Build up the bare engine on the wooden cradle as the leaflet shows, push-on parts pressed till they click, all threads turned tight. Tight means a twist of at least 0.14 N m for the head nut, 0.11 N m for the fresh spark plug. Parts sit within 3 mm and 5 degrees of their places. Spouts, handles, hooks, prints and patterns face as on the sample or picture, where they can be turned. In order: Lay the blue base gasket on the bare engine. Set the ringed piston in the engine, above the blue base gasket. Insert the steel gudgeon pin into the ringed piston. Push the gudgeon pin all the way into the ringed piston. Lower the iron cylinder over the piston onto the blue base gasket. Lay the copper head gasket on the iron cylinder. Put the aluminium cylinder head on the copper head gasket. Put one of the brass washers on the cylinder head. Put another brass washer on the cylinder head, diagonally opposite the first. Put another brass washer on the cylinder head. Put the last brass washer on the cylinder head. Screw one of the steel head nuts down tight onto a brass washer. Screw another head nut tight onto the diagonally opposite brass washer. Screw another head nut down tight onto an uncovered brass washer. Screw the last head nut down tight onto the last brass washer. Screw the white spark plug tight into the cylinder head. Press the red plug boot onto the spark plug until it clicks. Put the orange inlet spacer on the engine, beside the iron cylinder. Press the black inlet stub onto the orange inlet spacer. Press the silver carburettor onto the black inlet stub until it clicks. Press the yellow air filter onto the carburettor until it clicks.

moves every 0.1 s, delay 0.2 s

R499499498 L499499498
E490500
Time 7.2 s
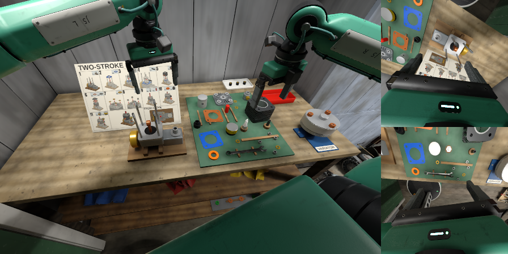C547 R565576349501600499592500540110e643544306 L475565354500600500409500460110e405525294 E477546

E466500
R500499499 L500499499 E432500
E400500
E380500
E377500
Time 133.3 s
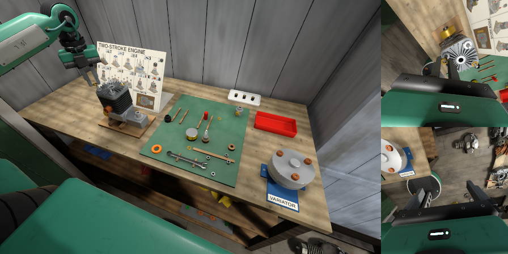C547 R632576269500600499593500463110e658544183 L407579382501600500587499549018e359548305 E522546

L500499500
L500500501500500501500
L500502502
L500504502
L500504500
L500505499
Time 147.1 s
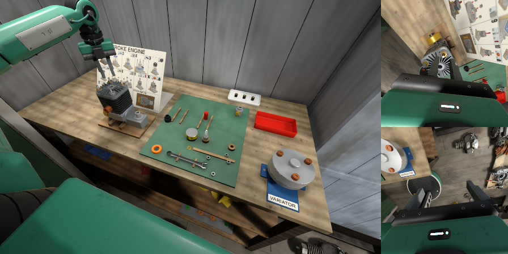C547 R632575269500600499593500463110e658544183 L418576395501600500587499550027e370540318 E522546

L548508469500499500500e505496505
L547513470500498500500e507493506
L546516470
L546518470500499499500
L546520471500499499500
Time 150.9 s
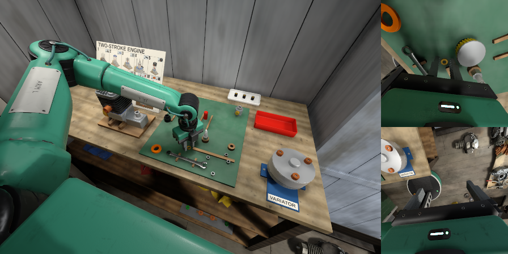C547 R632575269500600499593500463110e657544183 L499632345500600500581499558027e412544349 E522546

hold
hold
L499501499500500500493
hold
hold
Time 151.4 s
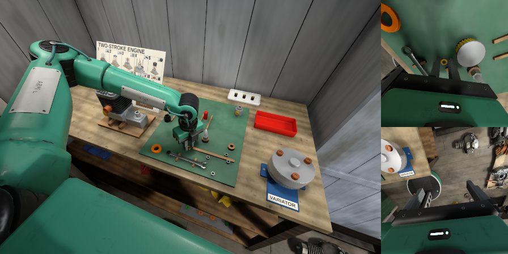C547 R632575269500600499593500463110e657544183 L499632346500600500581500558018e412545349 E522546

hold
L498501499500500500493
L498501499500500500504
hold
L499501499
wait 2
L499489499
L497477500
L490465503
L480460506500501500500
L471459510
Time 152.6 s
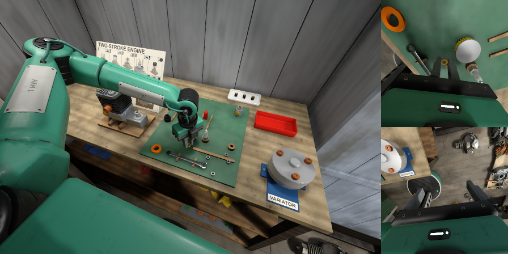C547 R632575269500600499593500463110e657543183 L498626345500600500581500558017e411543348 E522546

L465462513500502500500e464487480
L461465515e462490477
L460466516500502500500e463494476
L459468516
L459469517500502500500
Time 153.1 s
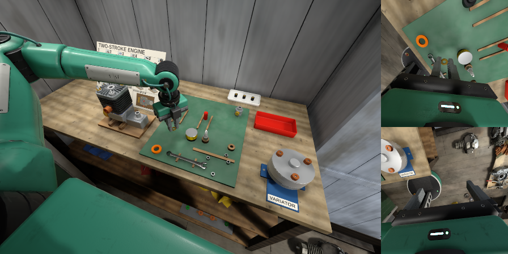C547 R632576269500600499593500463110e658544183 L480605353501600500583499556017e389536336 E522546

L458471517
L458471517500502501500
L457471517
L457473517500501500500
L456474517500501500500e482503480
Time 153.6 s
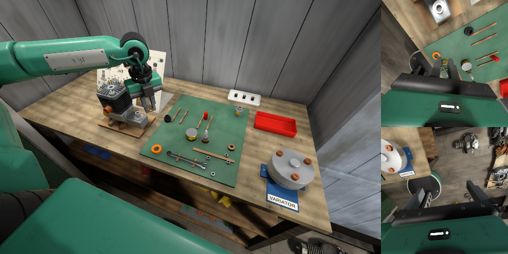C547 R632576269500600499593500463110e658544183 L459590362501600500585499553017e374539323 E522546

L455475518500502501500
L455477518
L455480518500501500500
L456484518500501500500
L459490516501502501500
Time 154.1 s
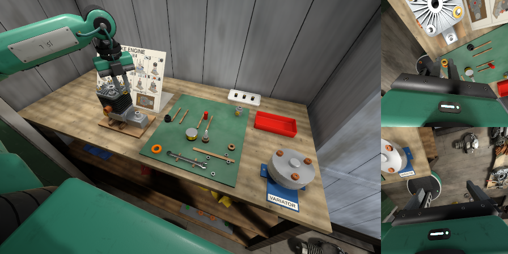C547 R632575269500600499593500463110e658544183 L436578371501600500586499551017e365542313 E522546

L470499512
L482507507
L491507503
L497502500500500500500
L500499499
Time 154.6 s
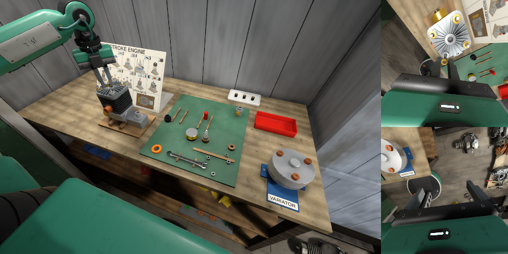C547 R632575269500600499593500463110e658544183 L422577377501600500587499549017e362545309 E522546

hold
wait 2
L501499499
hold
L501499498
hold
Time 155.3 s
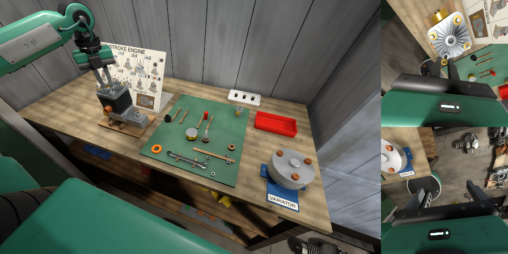C547 R632575269500600499593500463110e658544183 L422577377501600500587499549017e362545309 E522546

hold
hold
L500501500
L500503501
L501504501
L501504501
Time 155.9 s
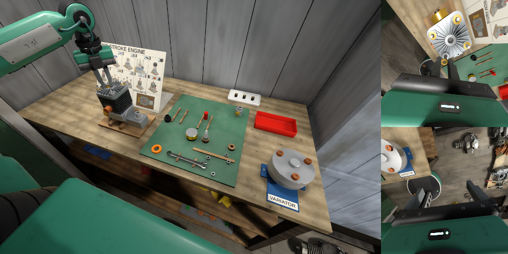C547 R632575269500600499593500463110e658544183 L422578377501600500587499549017e362545309 E522546

L500504500
L500505500
L500505499
L500505499
L500505499
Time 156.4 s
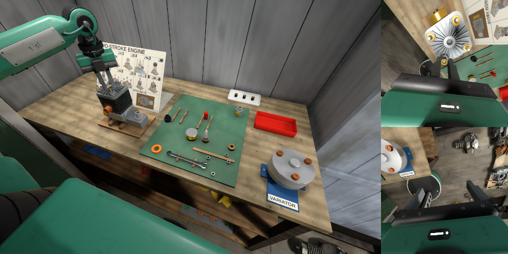C547 R632575269500600499593500463110e658544183 L423581378501600500587499549017e362546309 E522546

L500505499
L499505499
L499505499
L500505499
L500504499
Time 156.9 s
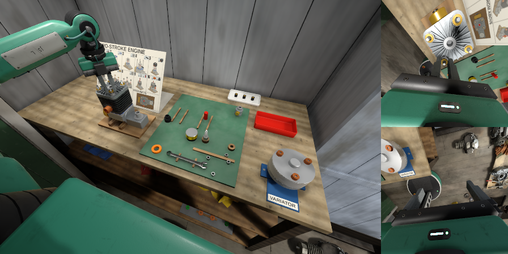C547 R632575269500600499593500463110e658544183 L423584378501600500587499549017e362547309 E522546

hold
hold
L500499499
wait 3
L500499499500500500510
hold
hold
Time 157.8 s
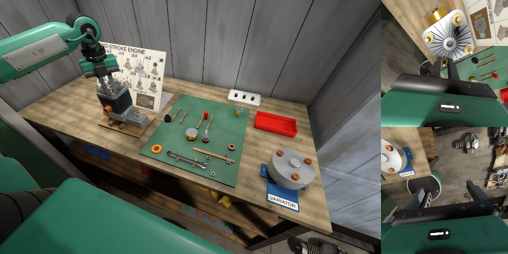C547 R632575269500600499593500463110e658544183 L423585378501600500587499549017e362547309 E522546

hold
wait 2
L499490499
L502481497500501500500
L515479489500503500500
L530484480500505500500
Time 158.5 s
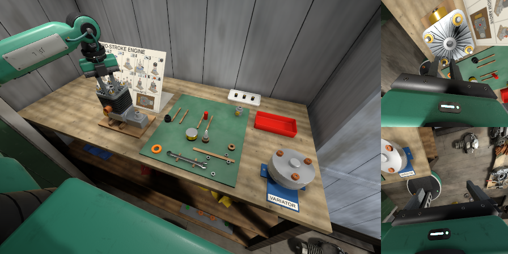C547 R632575269500600499593500463110e658544183 L423584378501600500587499549027e362547309 E522546

L540494473500506500500
L544504470500506500500
L546511469500506500500e511490513
L546513469500506499500
L546515469500507499500
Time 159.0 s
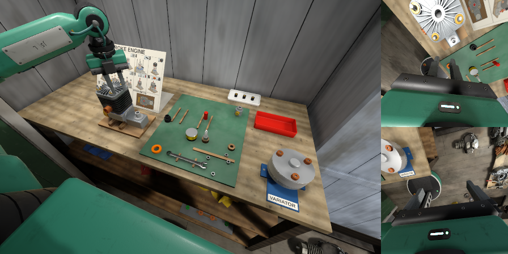C547 R632575269500600499593500463110e658544183 L440579366500600500591500541027e366542315 E522546

L546517470500507500500
L545517470499506500500e523489523
L545518471499506499500e527488524
L544519471500506499500e530489525
L544520471500506500495
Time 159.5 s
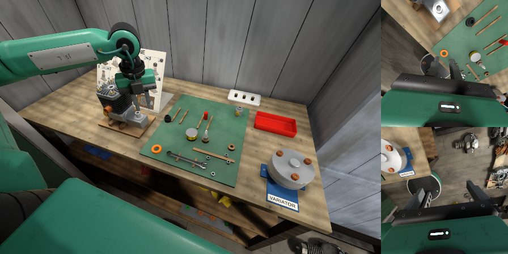C547 R632576269500600499593500463110e658544183 L462587353500600500595500531027e374538323 E522546

L544520471500506500500
L544521471500507499500
L543522471500507499500e545496527
L542522471500506499500e550496525
L542523472500506499500e553500524
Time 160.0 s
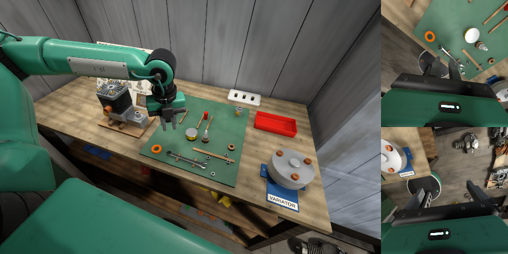C547 R632576269500600499593500463110e657544183 L488599337500600500598500519022e398534340 E522546

L542524473500507499500e556504522
L541526473500507500500e558508520
L540528474500506500500e557511517
L537529476500506499500e555514512
L532528479500505499500
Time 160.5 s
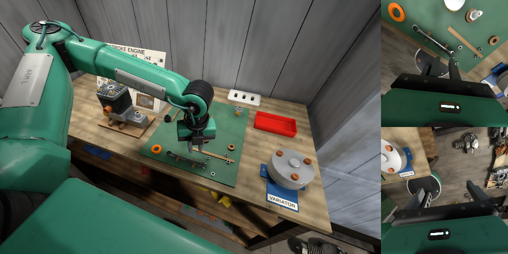C547 R632576269500600499593500463110e657544183 L510612323500600500600500507022e427535351 E522546

L521526485500504499500
L512521491500503499500
L504511496
L501503498
hold
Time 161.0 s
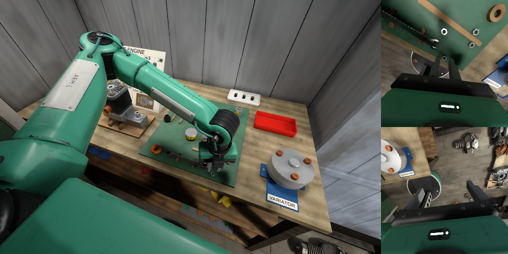C547 R631576269500600499593500463110e657544183 L522624315500600500600500500022e442542354 E522546

hold
hold
hold
L498499501
L497499501
hold
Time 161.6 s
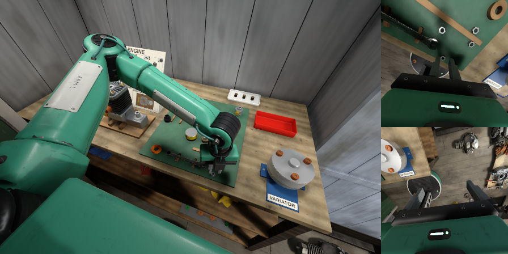C547 R632575269500600499593500463110e657544183 L523625315501600500600499500022e443542354 E522546

hold
hold
L498504498500498500500
L497508496499495501500
L497511497
L498510499
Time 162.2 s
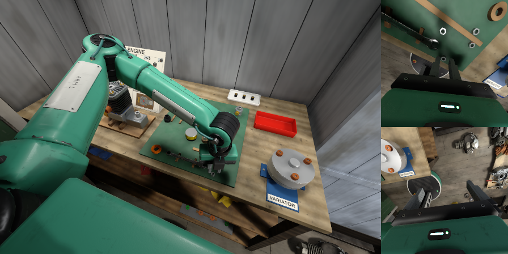C547 R632576269500600499593500463110e657544183 L522626315501600500600499502022e443544354 E522546

L499509500
L499507499
L499504499
hold
hold
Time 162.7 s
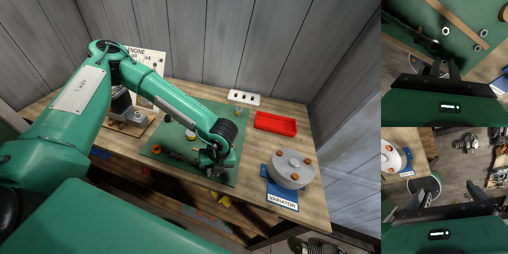C547 R632575269500600499593500463110e657544183 L522631314500600499600500504022e444547355 E522546

L499499500500500499478
hold
hold
hold
hold
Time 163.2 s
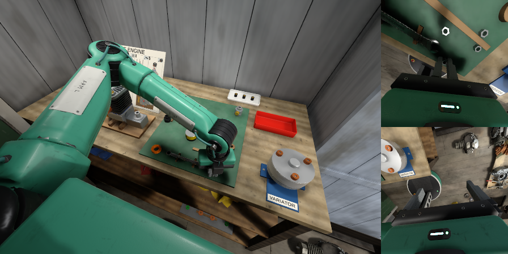C547 R632575269500600499593500463110e657544183 L522631315501600499600500504012e443547355 E522546

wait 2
L499489499
L497477500501499500500e496483498
L488467507501494500500e482477496
L478463516500489500500e465477494
L468463525499486500500
L463465529500486500500
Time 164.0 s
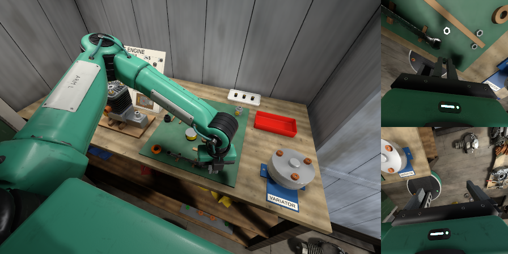C547 R631575269500600499593500463110e657544183 L520623316501600500600499507012e440541354 E522546

L461469531500486501500
L461471532500485501500
L460472533500485500500
L459473533500485500500e452496478
L458474533500485501500e455496477
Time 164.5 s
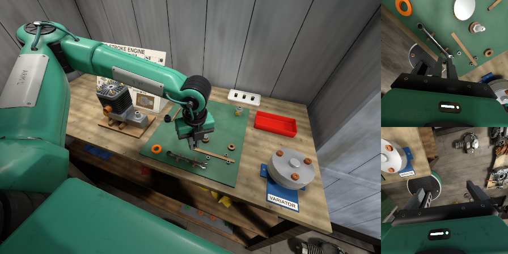C547 R632576269500600499593500463110e657544183 L500605332501600499594500535012e407534345 E522546

L458475534500485501500e460499477
L458476534500485500500e463503477
L458477534500486500500e467504478
L458478534501486500500
L458478534501485501500
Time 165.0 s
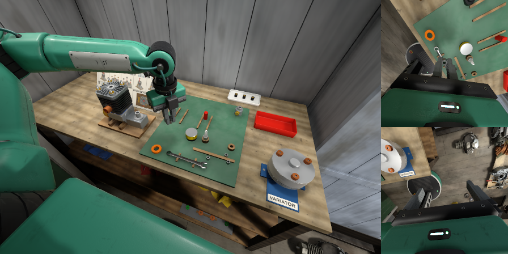C547 R632576269500600499593500463110e658544183 L479592349501600499581500559012e385534332 E522546

L458478534500485501500
L458479535500485501500
L458481535500485500500
L457482535501485500500e489501489
L457483535501485500500e492499491
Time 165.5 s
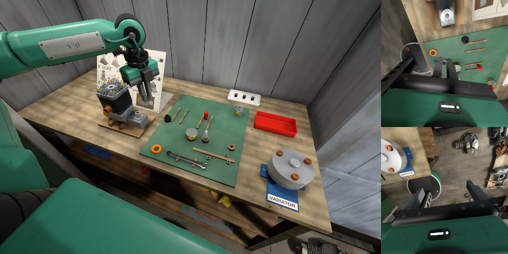C547 R632576269500600499593500463110e658544183 L457581368501600499562500578012e375537323 E522546

L457485535500486501500e496498495
L458489535500486501500
L461493533501487501500
L470502524501489501500
L481508515501493501500
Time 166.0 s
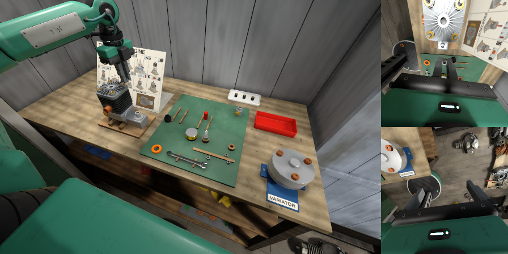C547 R632575269500600499593500463110e658544183 L435574386502600499540500592012e372537320 E522546

L491507507501496500500
hold
hold
hold
hold
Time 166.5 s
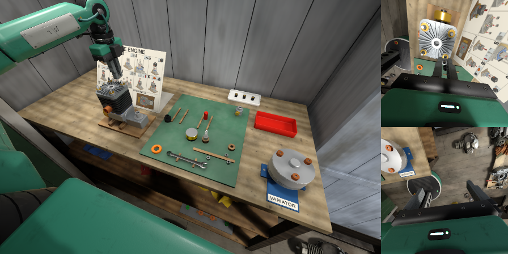C547 R632575269500600499593500463110e658544183 L428576392502600500531500595012e371539319 E522546

hold
L501499498
L502499498
hold
hold
hold
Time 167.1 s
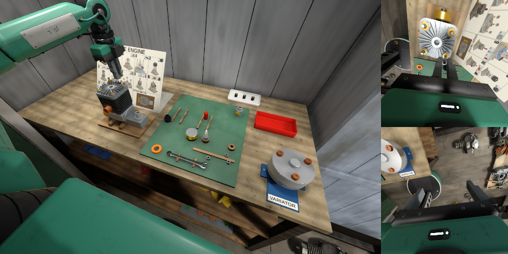C547 R632575269500600499593500463110e658544183 L428576391502600500532500595012e371539320 E522546

L500500500
L500502500
L500504501
L500505501
L500505500
L500505499
L499505499
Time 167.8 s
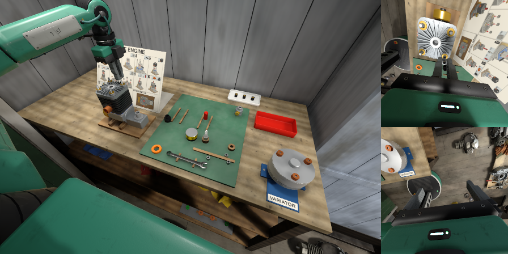C547 R632575269500600499593500463110e658544183 L429578392502600500531500595012e371539320 E522546

L499505499
L500505499
L500505499
L500505499
L500504499
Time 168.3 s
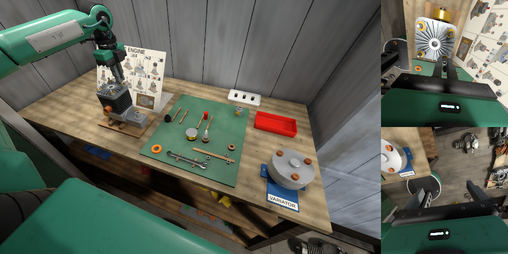C547 R632575269500600499593500463110e658544183 L429581392502600500531500595012e371540320 E522546

hold
hold
L500503500500522500500
L500503500500544500500e501500501
L500503500500555500500
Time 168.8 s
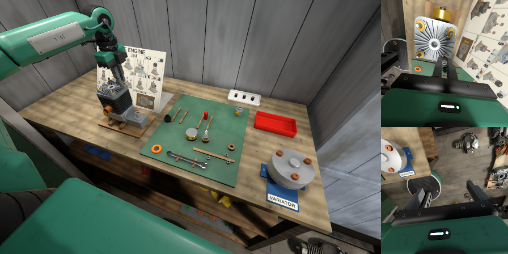C547 R632576269500600499593500463110e658544184 L429582393501600500534500594012e371540321 E522546

L500503500500556500500
L500503500500556499500
L500502500500556499500e500500500
L500502499501556499500
L500502499501556499500
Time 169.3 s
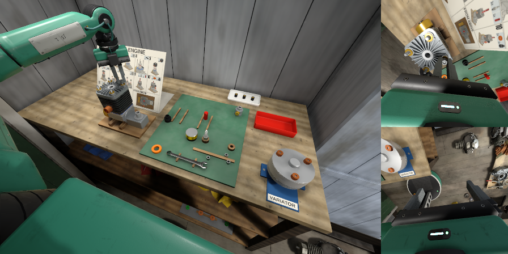C547 R632576269500600499593500463110e658544184 L429582393501600499597499526012e372541321 E522546

L500502499500556499500
L500502499500556499500e501500501
L500502499500556499500
L500502499500556499500
L500502499500556499500
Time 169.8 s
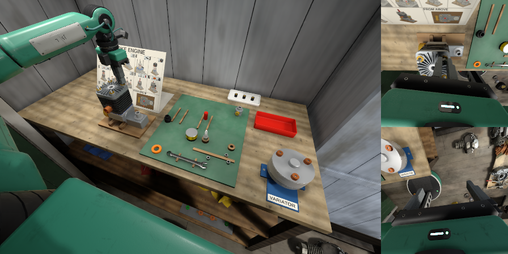C547 R632576269500600499593500463110e658544184 L429582393501600500575499434012e372541321 E522546

L500502499500556499500e500500500
L500502499500556499500
L500502499500556499500
L500501499500556499500
L499501499500556499500e500500500
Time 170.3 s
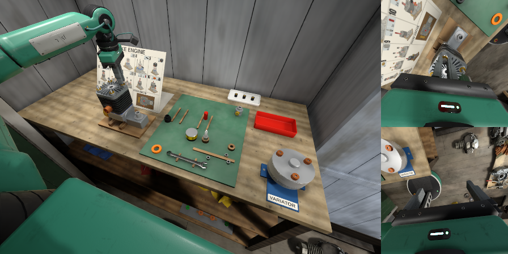C547 R632575269500600499593500463110e658544184 L429582392500600500485500401012e371542321 E522546

L499501499499556499500
L499501499500556499500
L499501499500556499500
L499501499500556499500
L499501500500556500500e501499501
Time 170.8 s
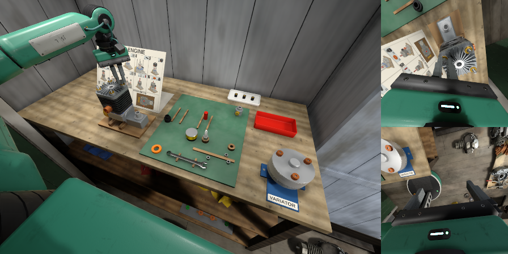C547 R632575269500600499593500463110e658544184 L429582392501600500414501449012e371543321 E522546

L499501500500553500510
L500501500500534500500
L500501500500514500500
L500499499
L499498498500496500500
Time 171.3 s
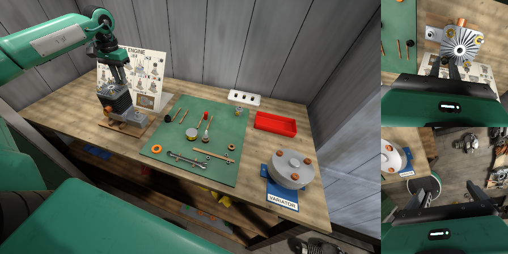C547 R632576269500600499593500463110e658544183 L429583392501600499407501536022e371543321 E522546

L499498498500477500500
L500499499500457500500
L500500499500447500500e501496500
L500499499500444500500
L500498499500444500500
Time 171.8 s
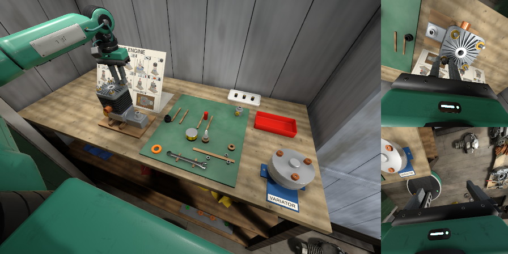C547 R632576269500600499593500463110e658544183 L429583392501600500400501506022e371544321 E522546

L500499499500444500500
L499500499499444500500
L499499499499444500500e502497502
L500499499500444501500
L500499499500444501500
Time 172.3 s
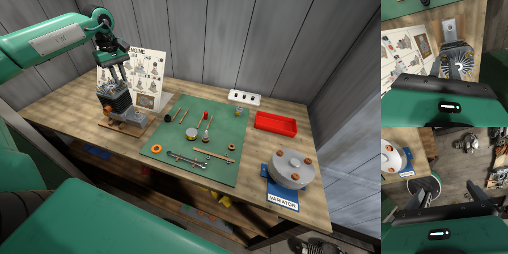C547 R632575269500600499593500463110e658544183 L429583392502600499449500414022e371542321 E522546

L500500499500443500500
L499499499500443500500e501496500
L499499499500444500500
L500498499500444500500
L500499499500444500500
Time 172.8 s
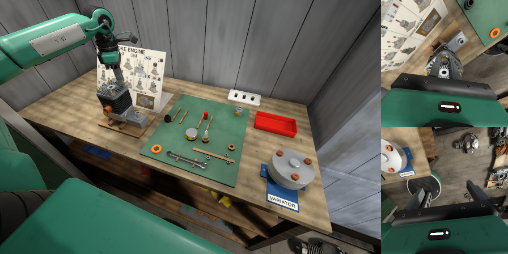C547 R632575269500600499593500463110e658544183 L429583392501600499546499411022e371541320 E522546

L500499499500444501500
L500499499499444501500e502495501
L500499499499444500500
L500499499500444500500
L499500499500444501500
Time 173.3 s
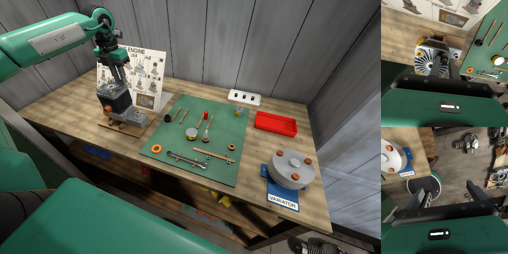C547 R632575269500600499593500463110e658544183 L429583392501600499600499491022e371540320 E522546

L499499499500444501500
L500499499500444500500e501495500
L500499499500444500500
L500499498499444500500
L500500499499443500500
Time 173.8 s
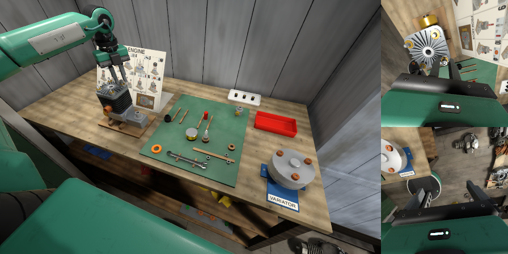C547 R632575269500600499593500463110e658544183 L429583392502600500561499579022e371540320 E522546

L500499499500447501500
L499499499500466501500
L500499499500487500500
L500499499
L500499499500500500478
